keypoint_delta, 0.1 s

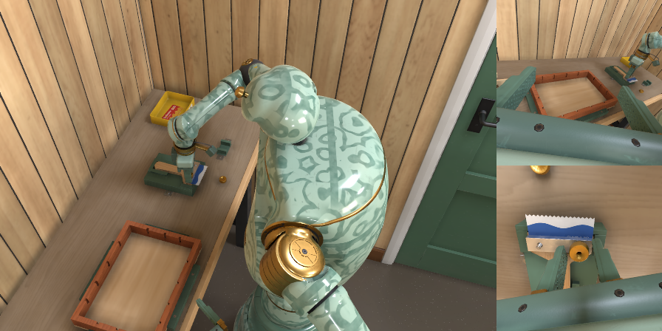R -184 1221 1028, 0 100 0, -2 0 -100, 34. L -143 1010 439, -63 15 77, 77 -3 64, 110. Base. Camera 2138, 0 75 66, 100 -1 0

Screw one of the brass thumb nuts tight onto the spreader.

R500500500475501495525501506 L500500500 B500500500
